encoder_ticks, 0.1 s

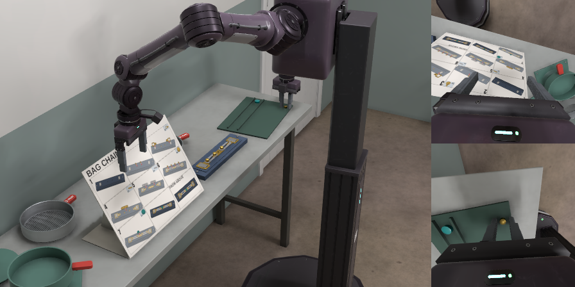R joints 13 75 -69 74 -33 -1 3, 258 -539 22, 0 0 -100, -99 15 0, 26. L joints -44 119 12 97 -52 17 117, 434 461 289, 0 0 -100, 0 100 0, 110. Torso joints 916. Base. Camera -409 1855 1259, 33 -80 -50, -93 -38 -2
2197,2901,1267,2886,1668,2037,2083,26,1548,3406,2186,3150,1453,2237,3380,110,916,0,0,2048

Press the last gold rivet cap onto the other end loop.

2197,2901,1268,2885,1667,2038,2088,0,1548,3406,2186,3150,1453,2237,3380,110,916,0,0,2048
